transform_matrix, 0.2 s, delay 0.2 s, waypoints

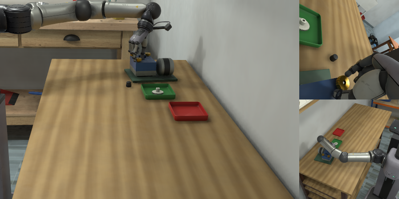R 101 -619 91, 0 0 -100, -79 62 0, 18, tips 13 18 105, 13 61 105, 5 36 62, -8 34 55. Base. Camera -1640 -605 549, 94 -4 -34, -2 -100 4
matrix: -0.617 -0.787 -0.002 0.101 -0.787 0.617 0.002 -0.619 0.000 0.003 -1.000 0.091; gripper: 0.018; thumb: 0.013 0.018 0.105; index: 0.013 0.061 0.105; middle: 0.005 0.036 0.062; ring: -0.008 0.034 0.055
base: 0.000 0.000 0.000

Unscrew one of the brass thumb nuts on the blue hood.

matrix: -0.615 -0.788 0.005 0.102 -0.788 0.615 0.002 -0.619 -0.005 -0.003 -1.000 0.090; gripper: 0.009; thumb: 0.013 0.025 0.105; index: 0.013 0.056 0.105; middle: 0.005 0.037 0.062
